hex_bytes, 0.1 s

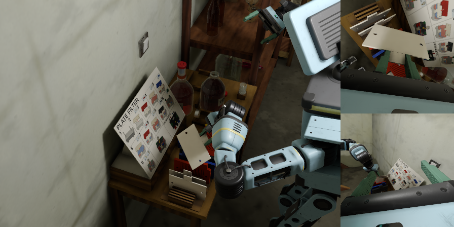R 349 966 1454, -81 7 -59, -56 -43 71, 110. L 144 1285 1141, -45 88 14, -40 -33 86, 35. Base. Camera 1544, 0 71 71, 100 0 0

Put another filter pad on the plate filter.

80080080080080080000076A82B8257B68858B5B9B800800800
